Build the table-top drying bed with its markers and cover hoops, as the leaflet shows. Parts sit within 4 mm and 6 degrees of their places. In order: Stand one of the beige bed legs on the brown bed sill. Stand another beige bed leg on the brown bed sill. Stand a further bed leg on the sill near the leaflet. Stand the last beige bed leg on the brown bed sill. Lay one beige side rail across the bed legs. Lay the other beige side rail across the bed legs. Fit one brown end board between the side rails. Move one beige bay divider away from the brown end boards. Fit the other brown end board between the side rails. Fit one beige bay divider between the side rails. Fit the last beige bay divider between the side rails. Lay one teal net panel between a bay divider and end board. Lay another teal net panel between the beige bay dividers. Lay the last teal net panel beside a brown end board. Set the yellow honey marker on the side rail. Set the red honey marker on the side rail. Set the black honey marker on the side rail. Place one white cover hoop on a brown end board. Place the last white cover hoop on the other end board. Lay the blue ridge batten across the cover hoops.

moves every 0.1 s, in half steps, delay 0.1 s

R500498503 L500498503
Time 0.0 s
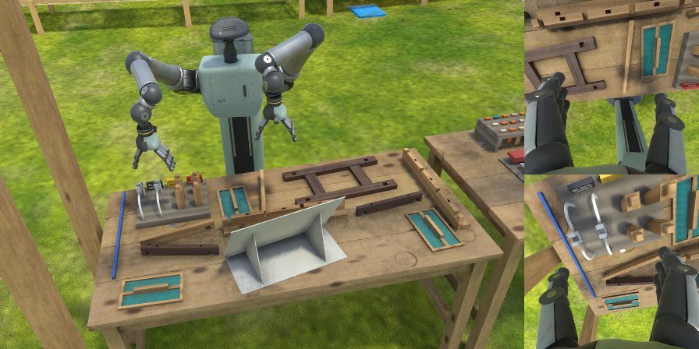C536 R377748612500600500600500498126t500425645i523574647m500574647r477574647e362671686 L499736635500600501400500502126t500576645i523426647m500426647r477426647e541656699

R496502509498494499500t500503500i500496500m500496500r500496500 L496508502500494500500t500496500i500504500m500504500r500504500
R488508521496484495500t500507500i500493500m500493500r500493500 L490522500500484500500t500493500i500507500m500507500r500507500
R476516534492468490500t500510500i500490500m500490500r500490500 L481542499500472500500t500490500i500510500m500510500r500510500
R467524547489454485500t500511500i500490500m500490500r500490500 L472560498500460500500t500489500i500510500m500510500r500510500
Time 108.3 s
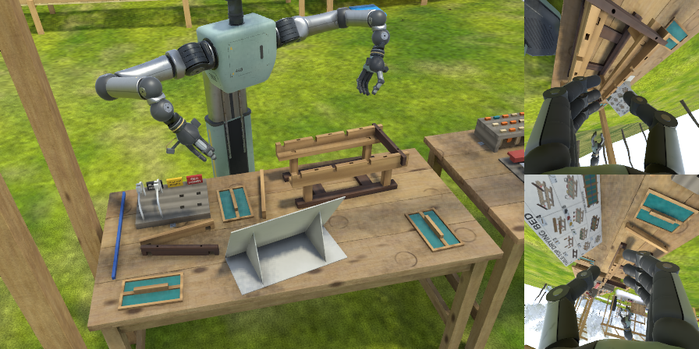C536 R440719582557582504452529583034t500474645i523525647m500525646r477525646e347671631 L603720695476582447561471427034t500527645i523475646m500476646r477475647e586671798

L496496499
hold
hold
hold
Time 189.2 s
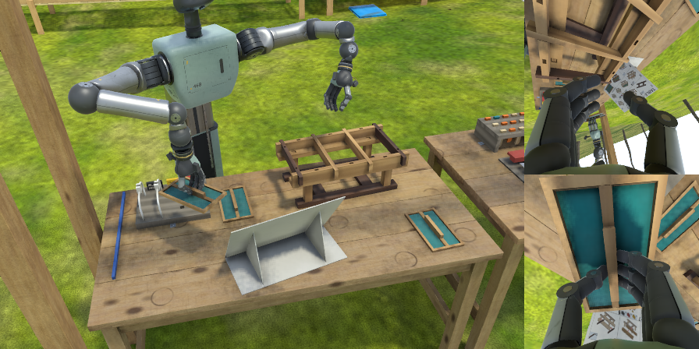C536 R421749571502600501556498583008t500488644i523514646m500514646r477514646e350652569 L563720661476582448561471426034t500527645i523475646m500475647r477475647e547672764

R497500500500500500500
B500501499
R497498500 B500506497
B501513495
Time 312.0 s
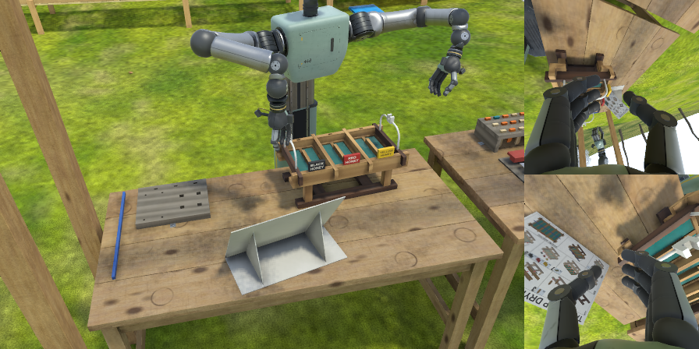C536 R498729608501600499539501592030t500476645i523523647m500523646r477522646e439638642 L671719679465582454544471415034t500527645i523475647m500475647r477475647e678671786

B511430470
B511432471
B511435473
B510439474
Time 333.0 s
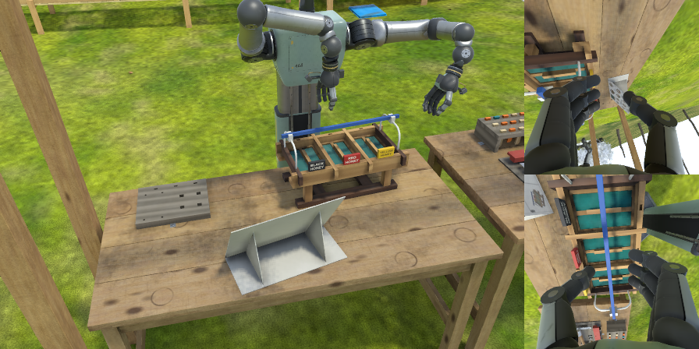C536 R554710654500600506475494597049t500466645i523533646m500533646r477533646e482613638 L656719642456582462526471408034t500527645i523475647m500475647r477475647e681672742

hold
hold
hold
hold
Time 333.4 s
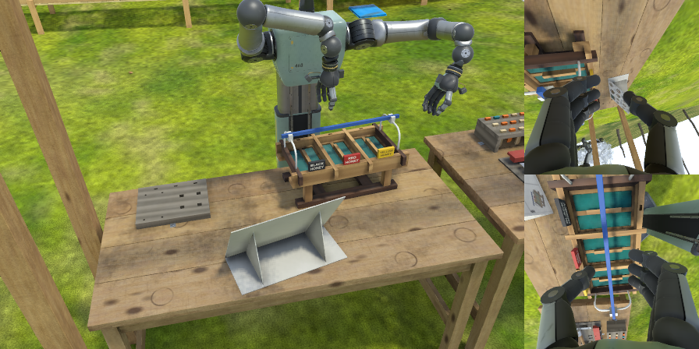C536 R553710654500600506475494597049t500466645i523533646m500533646r477533646e482613638 L656719642456582462526471408034t500527645i523475647m500475647r477475647e681672742

hold
hold
hold
hold
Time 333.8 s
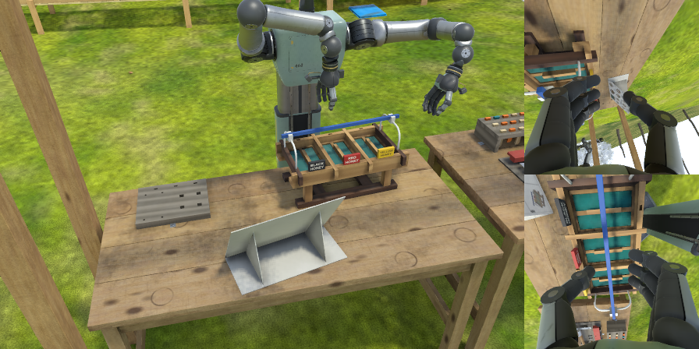C536 R553710654500600506475494597049t500466645i523533646m500533646r477533646e482613638 L656719642456582462526471408034t500527645i523475647m500475647r477475647e681672742

done
